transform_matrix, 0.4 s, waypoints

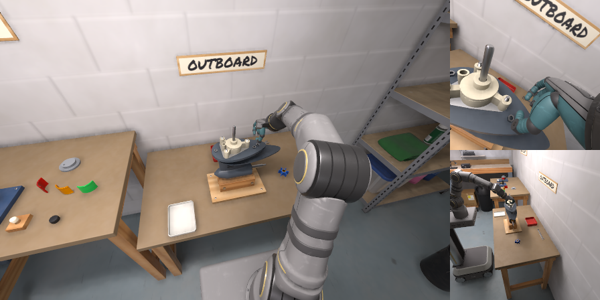R 558 -101 321, 3 25 -97, 100 -6 1, 15, tips 14 20 90, 14 58 91, 6 36 62. Base. Head -12 44. Camera 20 141 805, 70 -15 -69, -21 -98 0
matrix: 0.059 0.998 0.025 0.558 0.966 -0.063 0.249 -0.101 0.251 0.010 -0.968 0.321; gripper: 0.015; thumb: 0.014 0.020 0.090; index: 0.014 0.058 0.091; middle: 0.006 0.036 0.062
base: 0.000 0.000 0.000
head: -0.208 0.768

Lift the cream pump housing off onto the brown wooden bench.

matrix: 0.136 0.987 0.090 0.549 0.834 -0.163 0.527 -0.076 0.535 0.004 -0.845 0.356
head: -0.207 0.767
